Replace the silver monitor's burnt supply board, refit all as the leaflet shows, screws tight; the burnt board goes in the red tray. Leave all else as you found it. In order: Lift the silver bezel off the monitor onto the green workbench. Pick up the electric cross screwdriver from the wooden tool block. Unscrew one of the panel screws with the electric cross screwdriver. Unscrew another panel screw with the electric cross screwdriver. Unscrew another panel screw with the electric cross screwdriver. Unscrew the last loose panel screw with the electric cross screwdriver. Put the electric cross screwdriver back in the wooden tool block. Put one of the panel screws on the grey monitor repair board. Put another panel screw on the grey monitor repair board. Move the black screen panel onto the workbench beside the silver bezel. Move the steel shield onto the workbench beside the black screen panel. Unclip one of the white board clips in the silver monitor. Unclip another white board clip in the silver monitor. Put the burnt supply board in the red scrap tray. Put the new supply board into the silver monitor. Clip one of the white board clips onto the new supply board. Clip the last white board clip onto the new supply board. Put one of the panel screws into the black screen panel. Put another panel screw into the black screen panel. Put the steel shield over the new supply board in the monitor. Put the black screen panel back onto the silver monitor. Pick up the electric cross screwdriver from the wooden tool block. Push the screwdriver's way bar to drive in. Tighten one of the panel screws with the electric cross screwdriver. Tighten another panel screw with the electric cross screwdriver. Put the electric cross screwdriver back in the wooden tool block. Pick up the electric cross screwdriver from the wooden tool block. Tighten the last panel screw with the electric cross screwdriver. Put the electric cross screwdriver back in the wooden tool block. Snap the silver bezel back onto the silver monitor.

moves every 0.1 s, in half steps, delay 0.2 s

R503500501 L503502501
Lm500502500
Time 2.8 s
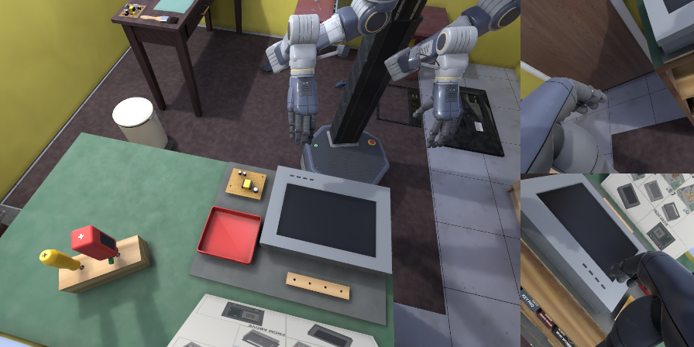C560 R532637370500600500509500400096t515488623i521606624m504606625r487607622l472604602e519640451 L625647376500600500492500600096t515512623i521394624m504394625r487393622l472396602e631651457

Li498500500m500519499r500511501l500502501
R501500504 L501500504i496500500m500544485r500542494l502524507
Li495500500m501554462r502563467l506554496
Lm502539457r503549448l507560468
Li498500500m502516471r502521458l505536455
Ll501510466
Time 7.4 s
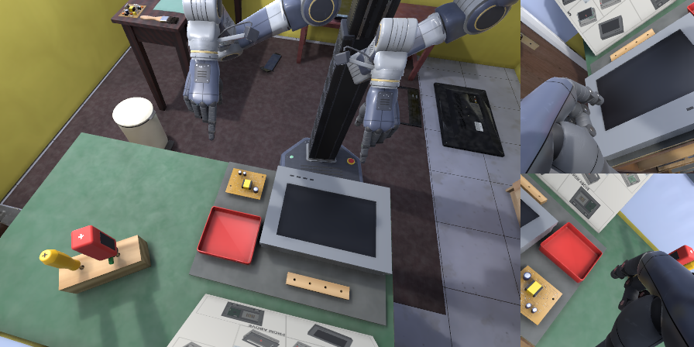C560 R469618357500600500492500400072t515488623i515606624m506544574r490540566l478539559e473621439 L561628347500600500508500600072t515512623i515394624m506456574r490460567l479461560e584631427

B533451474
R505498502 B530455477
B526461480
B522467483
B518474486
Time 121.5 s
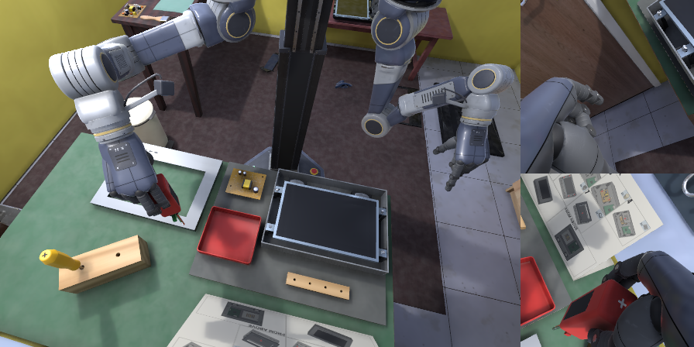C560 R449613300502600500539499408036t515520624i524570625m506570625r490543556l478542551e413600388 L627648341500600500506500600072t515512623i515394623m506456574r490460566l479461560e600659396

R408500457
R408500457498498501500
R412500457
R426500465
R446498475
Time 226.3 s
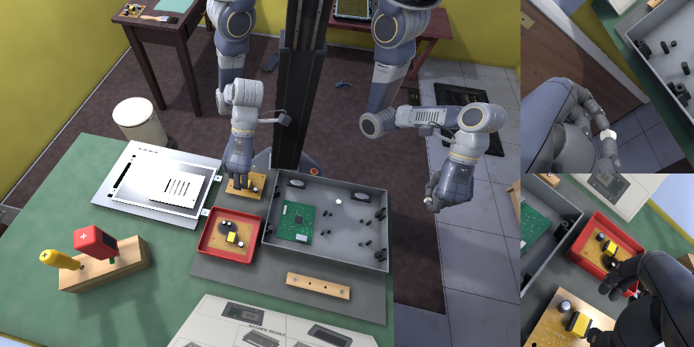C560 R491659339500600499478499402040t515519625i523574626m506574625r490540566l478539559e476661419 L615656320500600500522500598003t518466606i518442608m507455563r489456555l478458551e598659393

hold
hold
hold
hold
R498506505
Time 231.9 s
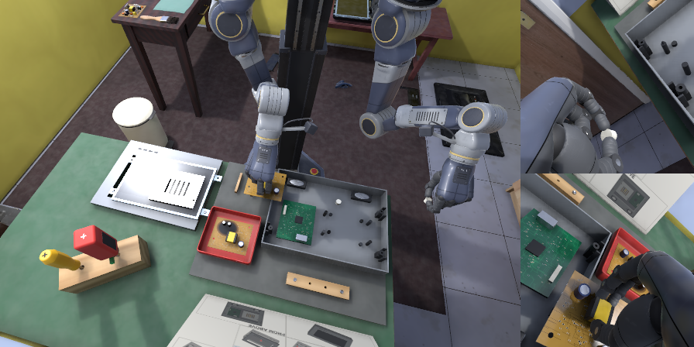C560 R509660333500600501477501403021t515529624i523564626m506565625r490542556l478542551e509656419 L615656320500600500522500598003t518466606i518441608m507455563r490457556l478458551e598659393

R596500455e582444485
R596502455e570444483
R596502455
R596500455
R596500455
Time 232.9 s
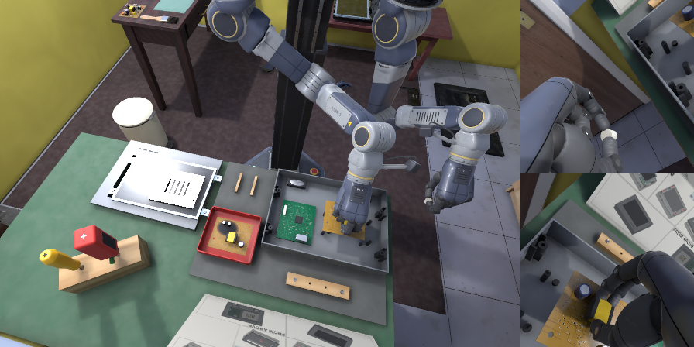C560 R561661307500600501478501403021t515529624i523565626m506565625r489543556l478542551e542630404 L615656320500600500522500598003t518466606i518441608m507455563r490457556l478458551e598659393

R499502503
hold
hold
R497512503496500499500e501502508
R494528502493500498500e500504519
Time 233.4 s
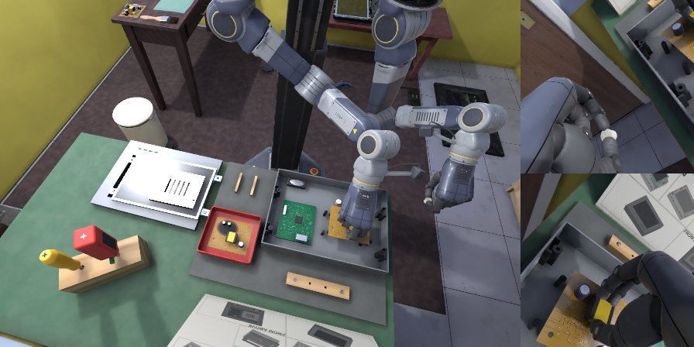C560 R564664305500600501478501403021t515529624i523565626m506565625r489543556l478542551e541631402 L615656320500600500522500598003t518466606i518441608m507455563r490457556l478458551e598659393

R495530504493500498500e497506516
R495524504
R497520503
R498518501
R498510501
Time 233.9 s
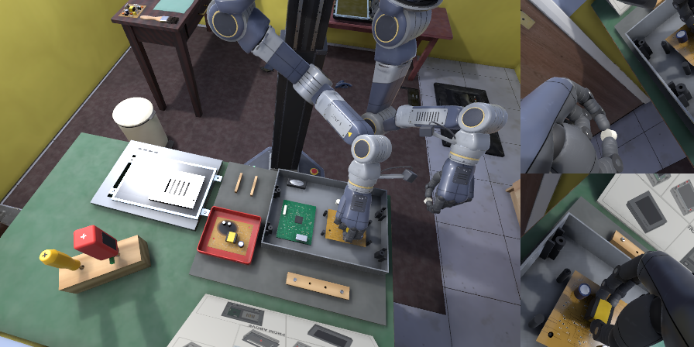C560 R564670305501600496478497403021t515529624i523565626m506565625r489543556l478542551e540632406 L615656320500600500522500598003t518466606i518441608m507455563r490457556l478458551e598659393

R499504503
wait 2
Rt501511497i499493498m500495498
Rt500502500i500498500m500499500
Rt500499500i500501500m500501500
Rt500498500i500502500m500502500
Rt500497500i500503500m500503500
Rt500495500i500507500m500505500r500500501l500500501
Rt500494500i500507500m500506500r500500503l501498503
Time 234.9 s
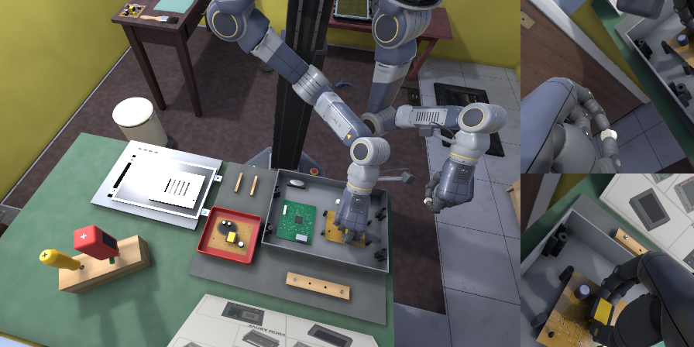C560 R564672305501600496478497403025t515527624i523566626m506567625r489543556l478542551e539633406 L615656320500600500522500598003t518466606i518441608m507455563r490457556l478458551e598659393

Rm500505500r501497505l500499503
Rt500497500r500498506l501498505
Rr500499503l500499503
Rr500500502l500500503
Rr500500502l500500502
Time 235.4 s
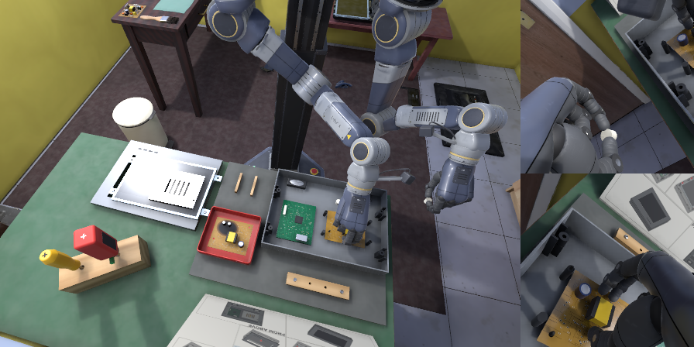C560 R564672305501600496478497403038t515520624i523574626m506574625r490540561l478540555e539633406 L615656320500600500522500598003t518466606i518441608m507455563r490457556l478458551e598659393

hold
Rr500500502l501500501
Rr500500502l501500501
R499492503
R498468501
R491444505
R472436516
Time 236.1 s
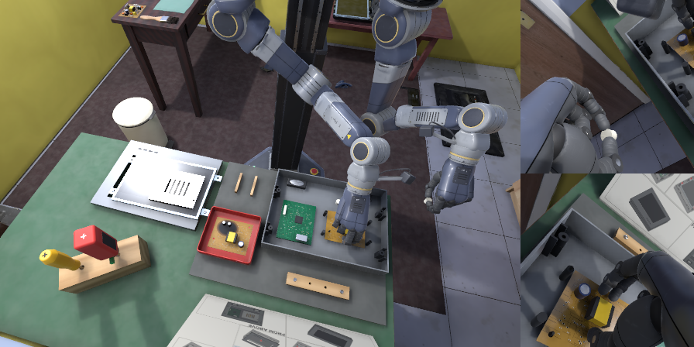C560 R564672305501600496478497403039t515520624i523574626m506574625r490540565l479539559e539633406 L615656320500600500522500598003t518466606i518441608m507455563r490457556l478458551e598659393

R448448532502500499500
R426470543e490520531
R413490548503500501500 L489502500
R408498550 L466504493
R408498552503500501500 L441508485502500499500
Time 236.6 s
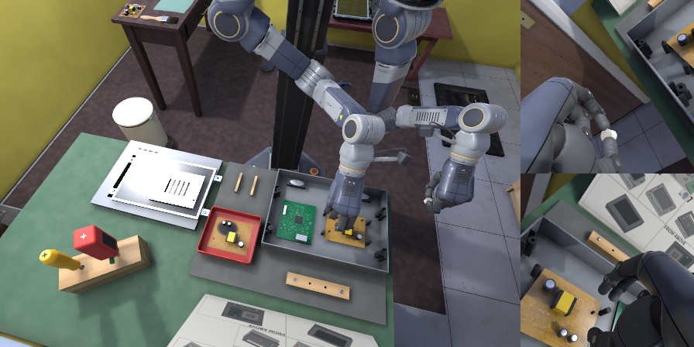C560 R554658311502600497478497403039t515520624i523574626m506574625r490540566l479539559e540633411 L615656320500600500522500598003t518466606i518441608m507455563r490457556l478458551e598659393

R408498552e472530527 L420512480
R409498550503500501500e468530522 L408512476502500499500
R409498550 L404512475502500499500
R415498547503500501500 L404512475
R431500540 L405514477502500499500
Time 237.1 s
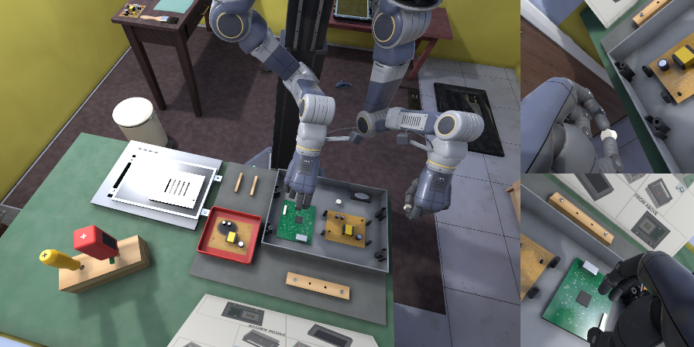C560 R528657324501600498478498403039t515520624i523574626m506574625r490540566l479539559e532642420 L598659315500600502522498598003t518466606i518441608m507455563r490457556l478458551e595659394

R453500530503500501500 L404512475
R476500515 L404514475502500499500t499496498m500500501
L405516477i501505498
L408518480501500502500
L415524488501500502500t500495497i501505497
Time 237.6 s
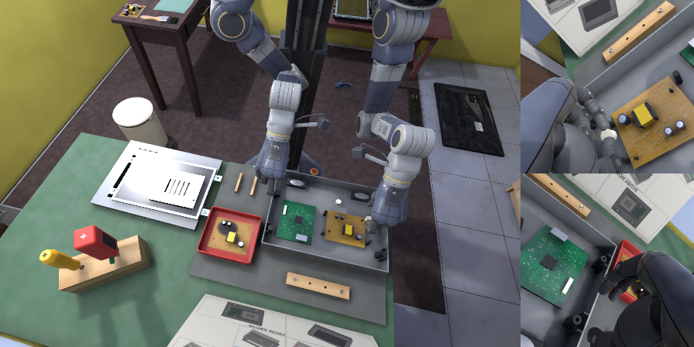C560 R513656333500600500478500402039t515520624i523574626m506574625r490540566l479539559e526646424 L572662308501600504522495597003t518466606i518441608m507455563r490457556l478458551e592658389

L434530498500500500500m500500499
L458528507t500496498i500504498
L481516507
hold
Lm500500501
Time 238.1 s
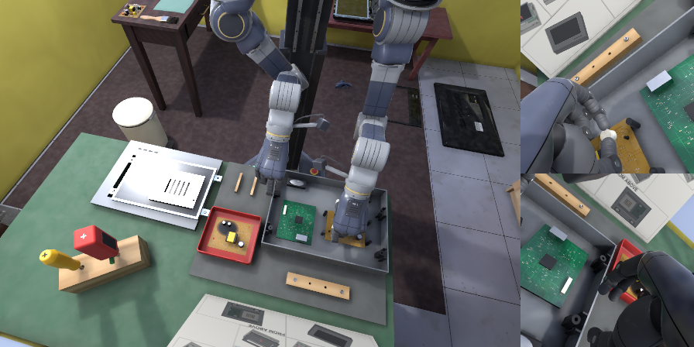C560 R512656333500600500478500402039t515520624i523574626m506574625r490540566l479539559e526646424 L552668305501600505522494597003t517466606i519442608m507455563r490457556l478458551e589658386

hold
hold
R499502503
L499500503
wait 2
L498514501502500499500
L498530501504500499500
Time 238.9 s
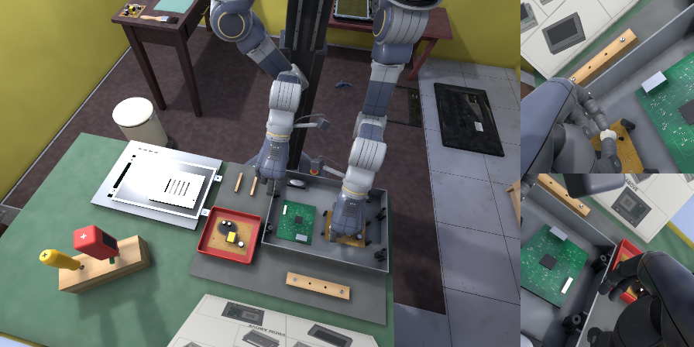C560 R513656333500600500478500402039t515520624i523574626m506574625r490540566l479539559e526646424 L551669305501600505522495597003t517466606i518442608m507455564r490457556l478458551e589658386

L499530503504500499500
L499522503
hold
hold
L499502503
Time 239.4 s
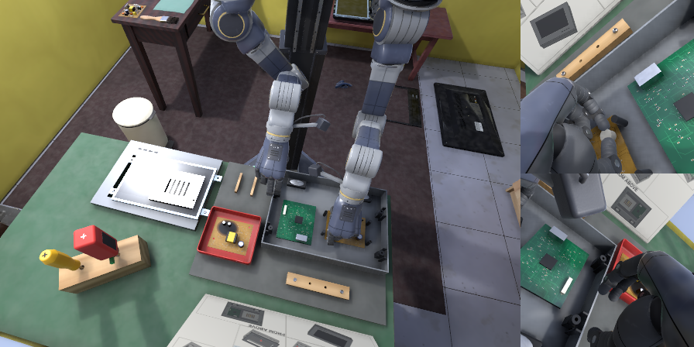C560 R513656333500600500478500402039t515520624i523574626m506574625r490540566l479539559e526646424 L551675305502600507522492597003t517466606i518441608m507455564r490457556l478458551e589658387

hold
hold
hold
L499504504t501494497i501507497
L499508504t501492496i501508496
L499512504t502491496i502509495m500500499
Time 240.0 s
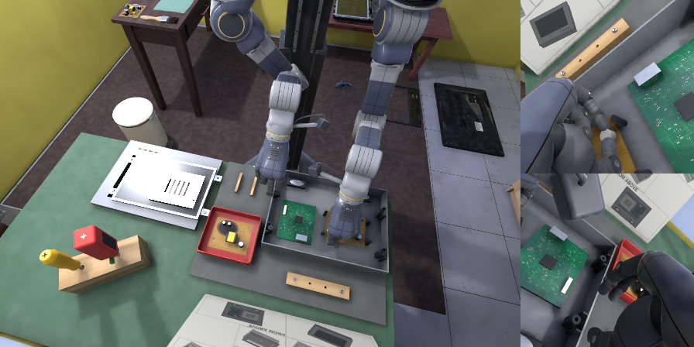C560 R513656333500600500478500402039t515520624i523574626m506574625r490540566l479539559e526646424 L551675305502600507522492597003t517466606i518441608m507455564r490457556l478458551e589658388

L500514506t502490495i502511494
L501516508t502488495i503512493
L501518508t502487494i503514492r500499499
Lt502486494i502516491
Lt502485493i501517489
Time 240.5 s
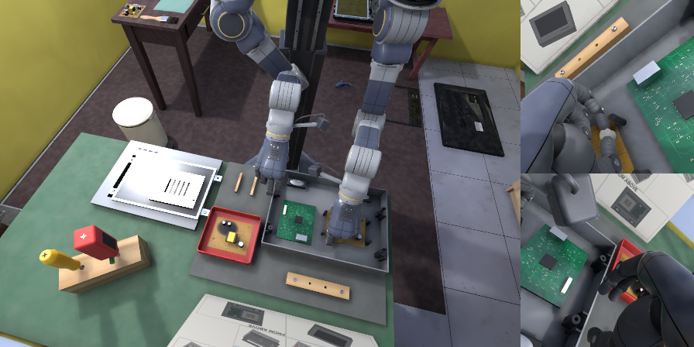C560 R512656333500600500478500402039t515520624i523574626m506574625r490540566l479539559e526646424 L551676305501600506522493597002t517465605i520441608m507455563r490457556l478458551e589659389

Lt503485493
hold
hold
L501520508
L501524508
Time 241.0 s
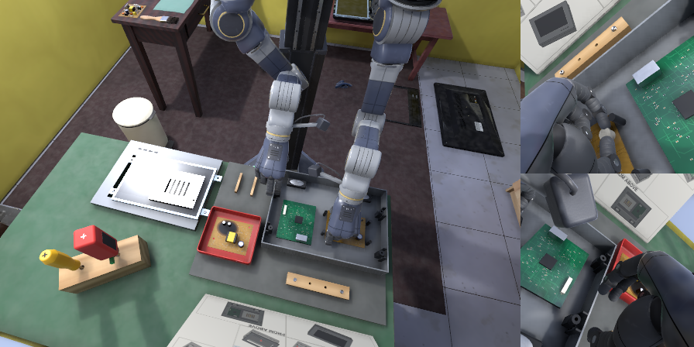C560 R512656333500600500478500402039t515520624i523574626m506574625r490540566l479539559e526646424 L551676305501600506522494597002t517465604i520441608m507455563r490457556l478458551e589659389

hold
hold
hold
L501514508t501493497i500510495
L501510508t500500501i500501500
L501504508t500502500i500499500
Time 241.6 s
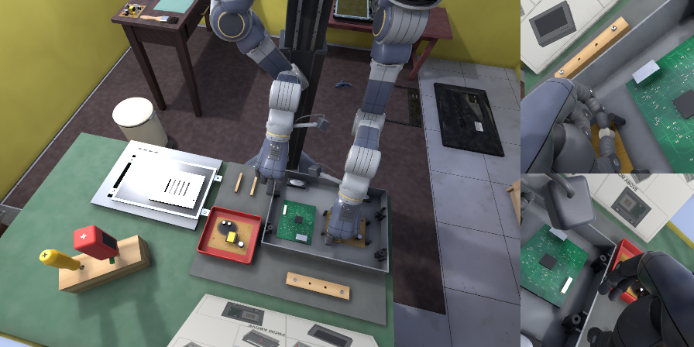C560 R512656333500600500478500402039t515520624i523574626m506574625r490540566l479539559e526646424 L551676305501600506522494597002t517464604i520440608m507455563r490457556l478458551e589659389

L501500508t500503500i500498500
L500496506t500505502i500497500
L501490504t500503500
L501468502i501499500
L502446506498502501500i501499499e507490468
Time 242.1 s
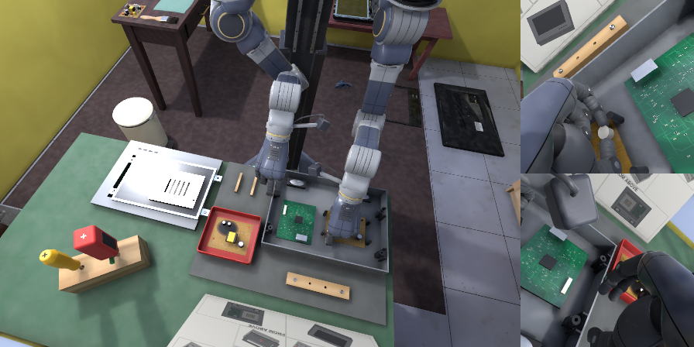C560 R512656333500600500478500402039t515520624i523574626m506574625r490540566l479539559e526646424 L551676306502600508522492597007t516468604i519436608m507455563r490457556l478458551e589659389

L507454519498514501500t501501501i500499500m500501504r500501502l500501502
L515474535498526501500t500502502i498499500m500502507r500502506l500501503
L518492545497534503500t501502502i498500500m500502507r500501504l501503504
L521500546497536503500m500500506r500503504l501501505
L520504544496536501500m500499504r500502504
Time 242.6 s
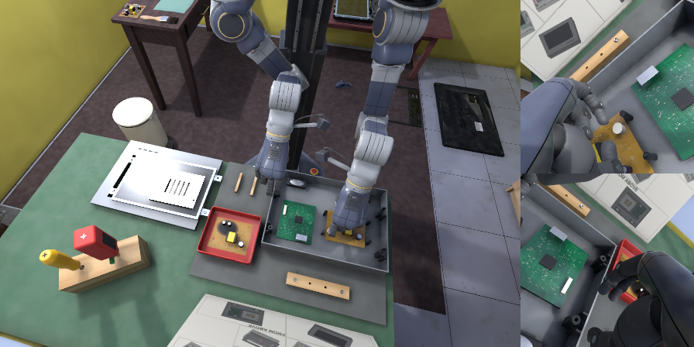C560 R513656333500600500478500402039t515520624i523574626m506574625r490540566l479539559e527646424 L553666310502600506532494595009t517470605i519434608m507456567r490458559l478459553e590658387

L520504544496536501500r500501505l500499503
L518504545497534503500t500501500m500500502l500500502
L517504543497534503500
L515504537498528501500
L512502528498520501500
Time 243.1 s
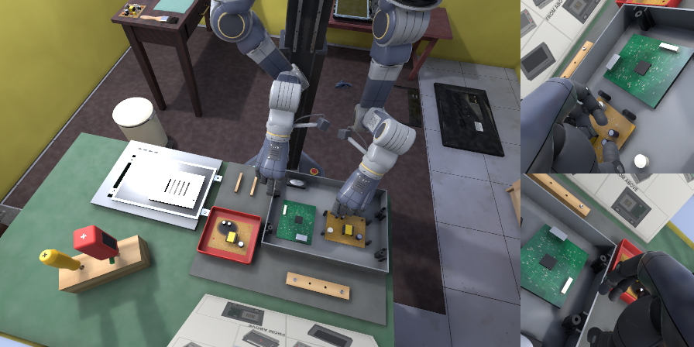C560 R513656333500600500478500402039t515520624i523574626m506574625r490540566l479539559e527646424 L559666322500600502562498579011t518471606i518434608m507456574r490460566l478460559e591661399

L505502515498512501500
L499502504500504500500
hold
hold
L499528504
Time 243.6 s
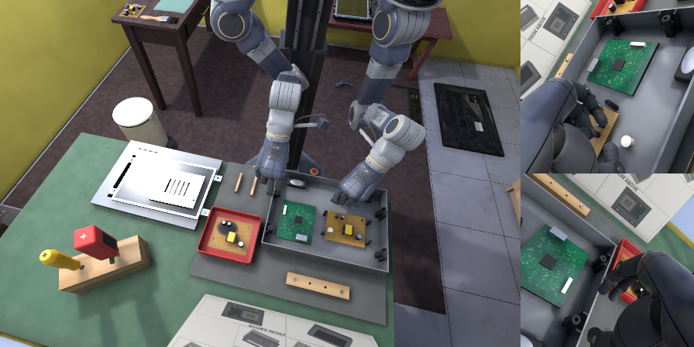C560 R513656333500600500478500402039t515520624i523574626m506574625r490540566l479539559e527646424 L561666328500600500574501567011t518472606i518434608m507457574r490460566l478461559e590661404

L499552504502500499500
L501554504
L501542502
L499524503
hold
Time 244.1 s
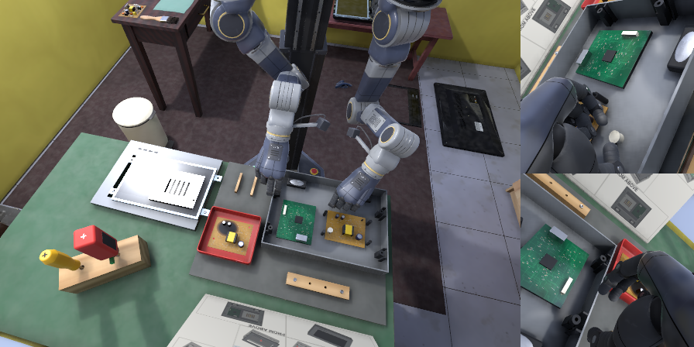C560 R513656333500600500478500402039t515520624i523574626m506574625r490540566l479539559e527646424 L561675328500600501574499567011t518472606i518434608m507457574r490460566l478461559e588662409

hold
hold
Lt500495500i500505500
L500500500497500499500
Li500505500
Li501505500
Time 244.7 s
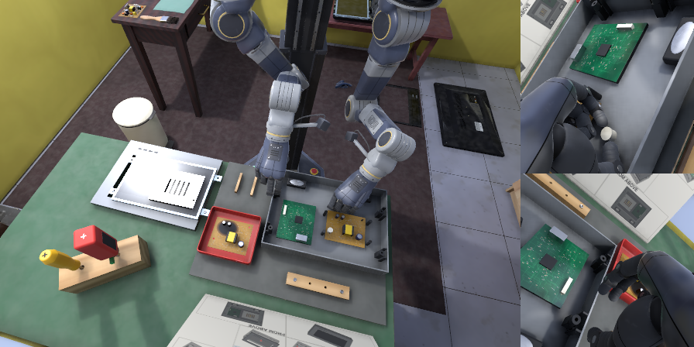C560 R513656333500600500478500402039t515520624i523574626m506574625r490540566l479539559e527646424 L561677328500600501574500567007t518469606i518437608m507457574r490460566l478461559e588662411

Lt500499500i501505500
Lt500502500i500501499
Lt500498498i500503497m500500498r500500498l501500499
Lt500496498m500500497r500500497l501500497
Lt500497499m500500497r500500497
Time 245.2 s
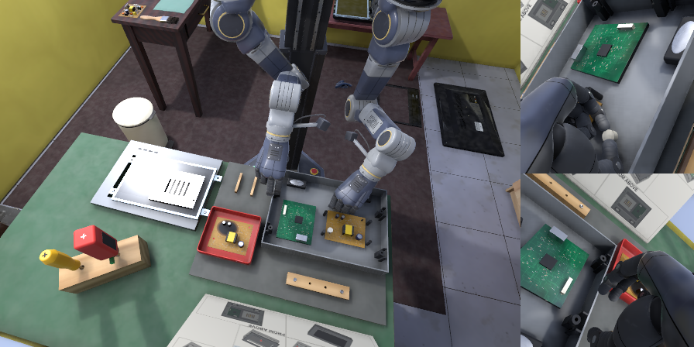C560 R513656333500600500478500402039t515520624i523574626m506574625r490540566l479539559e527646424 L561677328500600500574500567004t518468606i518442608m507457574r490460566l478461559e588662411

Lt501496498i501505499m500500497r500500497l500500498
Lt501495498i501506498m500500497r500500497l500500498
Lt500494497i501507497m500500497l500499498
Li501507497m500500497r500499498l501499498
Lt500493496i501508497m500500497r500499498l501499498
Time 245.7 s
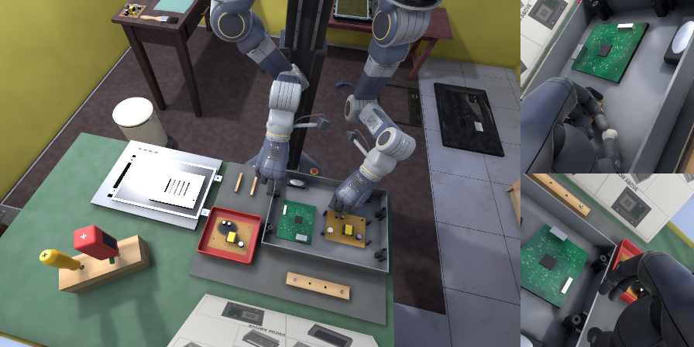C560 R513656333500600500478500402039t515520624i523574626m506574625r490540566l479539559e527646424 L562677328500600500574500567002t518467607i519443607m507456569r490460561l479460555e588662411

hold
Lt501492496i502509496m500500497r500499498l500500498
L501500502
L501482502
L502462499500498500500t501491495m500499499r500499498l500499499
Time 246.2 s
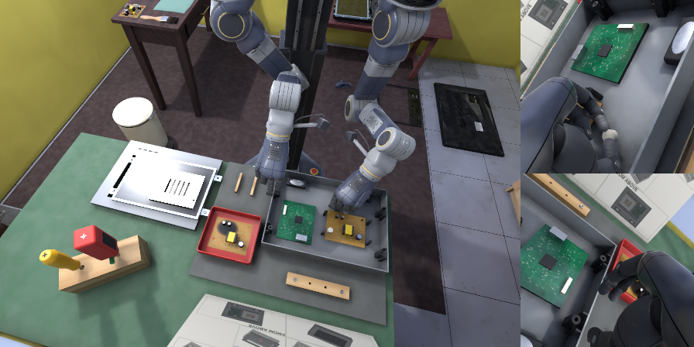C560 R512656333500600500478500402039t515520624i523574626m506574625r490540566l479539559e527646424 L561677328500600500574500567002t517467607i519443608m507456565r490459558l479459552e588662411

L515460484500496500500
L533470467502494499500
L547486453504492499500
L555496446504492499500r499499499
L549500453501492497500
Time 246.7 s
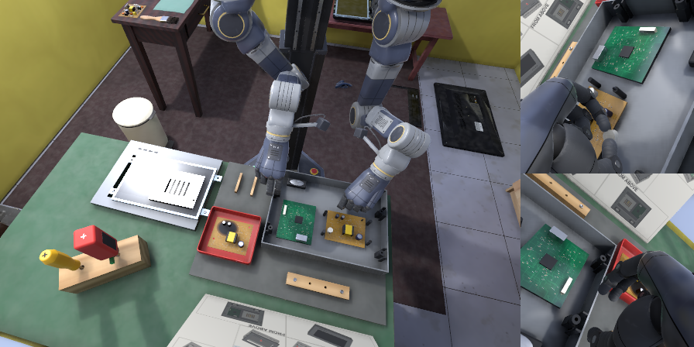C560 R513656333500600500478500402039t515520624i523574626m506574625r490540566l479539559e527646424 L567669323501600501572499570003t517467607i519443608m507455563r490458556l478458551e590661402

L535500468501494497500
L518500485
hold
hold
hold
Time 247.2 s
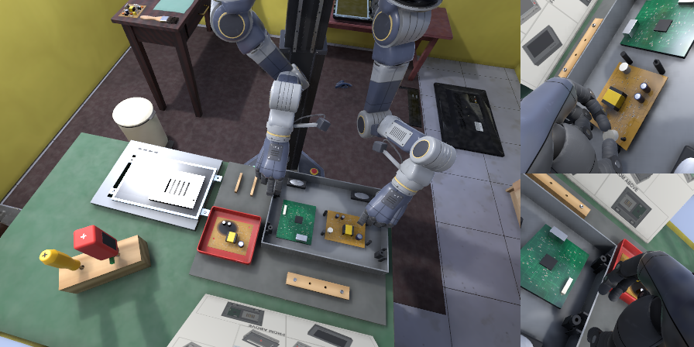C560 R513656333500600500478500402039t515520624i523574626m506574625r490540566l479539559e527646424 L577668313502600503568497573003t517467607i519443608m507455563r490457556l478458551e595659392

hold
hold
L496502501
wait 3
L499508503503500497500
L499514503508500493500
L499518503507500491500
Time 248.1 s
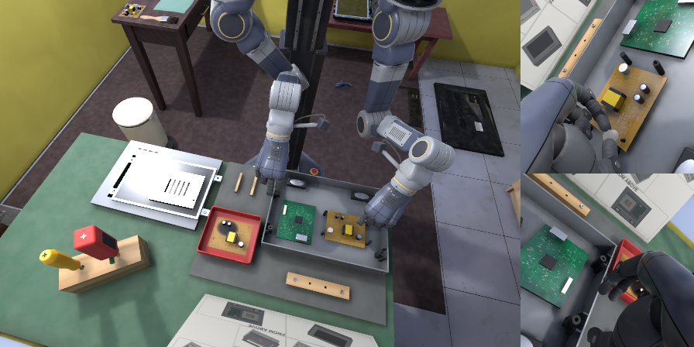C560 R513656333500600500478500402039t515520624i523574626m506574625r490540566l479539559e527646424 L576669313502600503568497573003t517467607i519443608m507455563r490457556l478458551e594659392

L498520501506500492500
L498520501504498494500
L499518503
L499512503500500500500
hold
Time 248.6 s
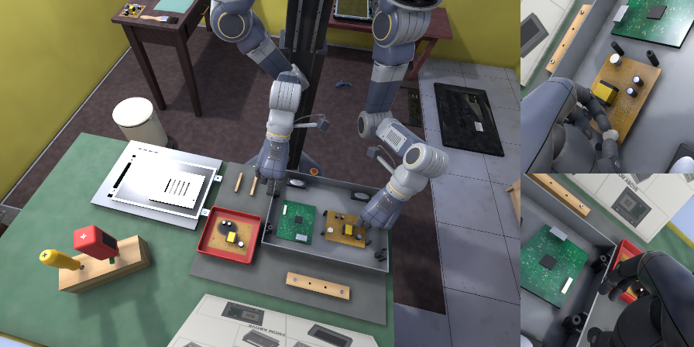C560 R513656333500600500478500402039t515520624i523574626m506574625r490540566l479539559e527646424 L576673313508599509567488573003t517467607i519443608m507455563r490457556l478458551e595659391

Lt502491494i500507496
hold
Lt502489493i501509495
L499504504t502485490i503515491
L499506504t502484490
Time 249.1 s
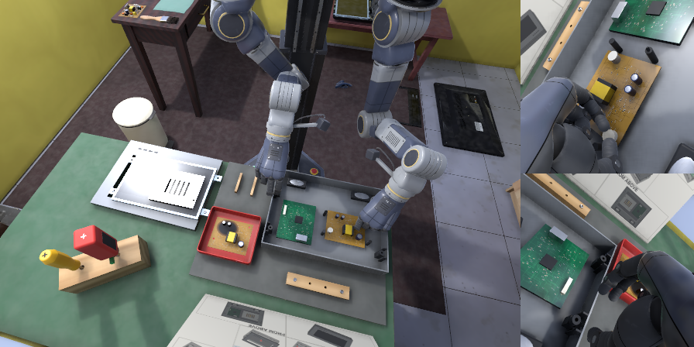C560 R513656333500600500478500402039t515520624i523574626m506574625r490540566l479539559e527646424 L577675313508599509567488573002t518466607i518442608m507455563r490457556l478458551e594659392

L502510506t503482489i504517490
L502514506
L503516508
L503518508
hold
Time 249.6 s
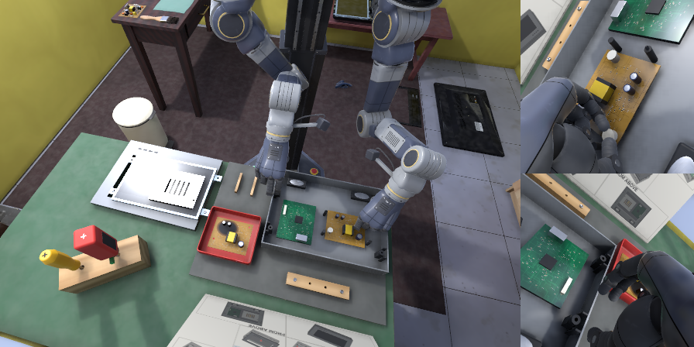C560 R512656333500600500478500402039t515520624i523574626m506574625r490540566l479539559e526646424 L577675313508599508567488573002t518466606i518442608m507455563r490457556l478458551e594659392

L503518508
hold
hold
L503522508
L505524509
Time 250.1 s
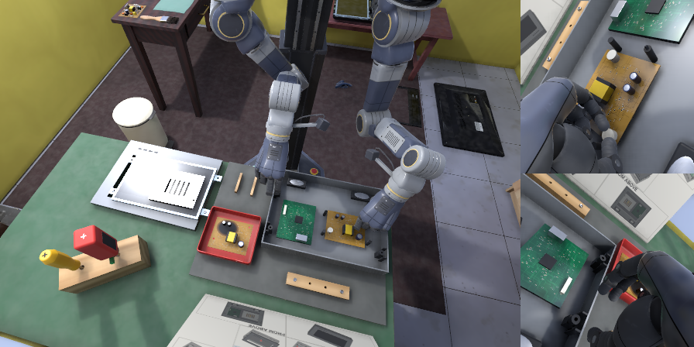C560 R512656333500600500478500402039t515520624i523574626m506574625r490540566l479539559e526646424 L577675313508599508567489573002t518466606i518442608m507455563r490457556l478458551e594659393

L505524509t502483491i504518490
hold
L503524508
hold
Lt502487494i503514493
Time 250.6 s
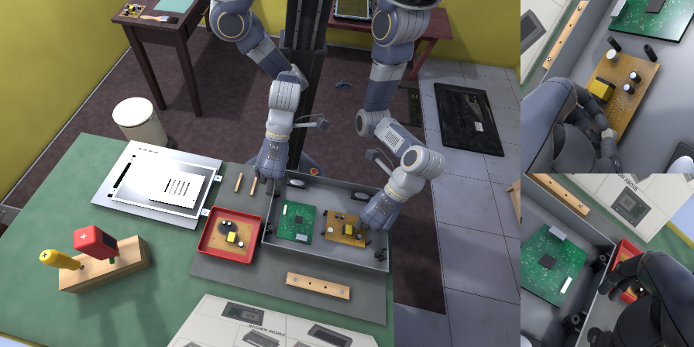C560 R512656333500600500478500402039t515520624i523574626m506574625r490540566l479539559e527646424 L577676313508599508567489573002t518466605i518441608m507455563r490457556l478458551e594659393

L503518508t500496498i501505498
L503510508t500501500i500500501
L503506508t500503501i500499500
L502500506t500505501i499498500
L502494506t500505501i499497500
L502490506i499495500m500501505r500500503l501502502
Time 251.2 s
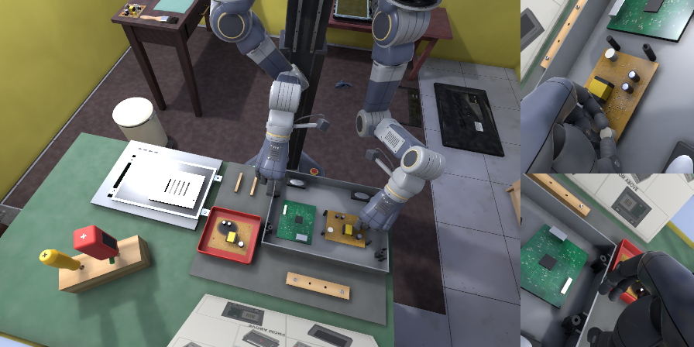C560 R512656333500600500478500402039t515520624i523574626m506574625r490540566l479539559e527646424 L577676314508599509567488573004t517467605i518440608m507455563r490457556l478458551e594660393

L501476504m500500506r500501504l501502505
L500458500m500500506r500502507l501502505
L497446499494500506500m499500506r500501504l500501502
L496444499489500510500i500501500r500499503l500500502
L496458499489500510500m500500503r500500502l500500502
